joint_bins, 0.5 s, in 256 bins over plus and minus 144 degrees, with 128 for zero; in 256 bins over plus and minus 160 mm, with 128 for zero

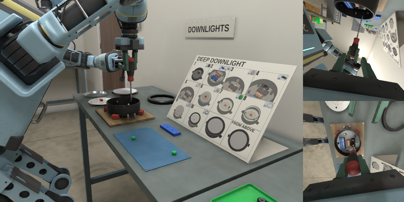R joints 158 24 -110 110 -59 77 151, 426 -73 215, 1 0 -100, 96 26 1, 29. L joints 94 48 -71 107 -20 47 -85, 446 41 205, -22 -97 0, 97 -22 0, 46. Torso joints 362. Base. Camera 142 -955 335, 38 88 -28, 92 -39 1

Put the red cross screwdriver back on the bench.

121 128 138 126 124 136 92 1 128 128 128 128 128 128 128 107 128 128 128 128
